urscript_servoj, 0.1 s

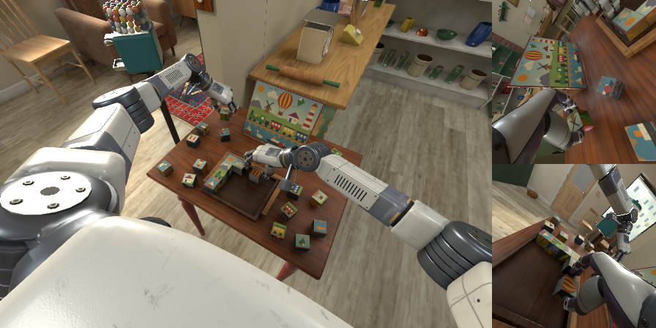R joints 60 4 -87 75 85 -36 -31, 466 216 48, 0 24 -97, 1 97 24, 49, tips 15 16 125, 24 78 126, 6 83 126, -10 40 66, -22 40 58. L joints 60 48 -59 38 111 -68 -104, 647 472 59, 25 8 -97, -29 96 0, 33, tips 15 -22 124, 23 -70 126, 6 -70 125, -10 -40 58, -21 -40 53. Torso joints 687. Camera 113 39 629, 50 31 -81, 53 -85 0
servoj([1.0504, 0.0698, -1.5183, 1.3113, 1.4768, -0.6274, -0.5380]) # right
rq_move(124) # right
set_thumb([0.015, 0.016, 0.125]) # right
set_index([0.024, 0.078, 0.126]) # right
set_middle([0.006, 0.083, 0.126]) # right
set_ring([-0.010, 0.040, 0.066]) # right
set_little([-0.022, 0.040, 0.058]) # right
servoj([1.0448, 0.8414, -1.0243, 0.6618, 1.9429, -1.1845, -1.8137]) # left
rq_move(167) # left
set_thumb([0.015, -0.022, 0.124]) # left
set_index([0.023, -0.070, 0.126]) # left
set_middle([0.006, -0.070, 0.125]) # left
set_ring([-0.010, -0.040, 0.058]) # left
set_little([-0.021, -0.040, 0.053]) # left
set_torso([0.687])

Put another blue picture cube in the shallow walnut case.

servoj([0.9806, 0.0774, -1.4580, 1.2945, 1.5602, -0.5694, -0.6933]) # right
rq_move(129) # right
set_index([0.024, 0.077, 0.126]) # right
set_middle([0.006, 0.079, 0.126]) # right
set_ring([-0.010, 0.040, 0.065]) # right
set_little([-0.021, 0.040, 0.059]) # right
servoj([1.0495, 0.8957, -1.0160, 0.7706, 1.9393, -1.2442, -1.8053]) # left
rq_move(205) # left
set_thumb([0.016, -0.036, 0.121]) # left
set_index([0.023, -0.062, 0.124]) # left
set_middle([0.006, -0.064, 0.123]) # left
set_ring([-0.010, -0.041, 0.056]) # left
set_little([-0.021, -0.041, 0.052]) # left
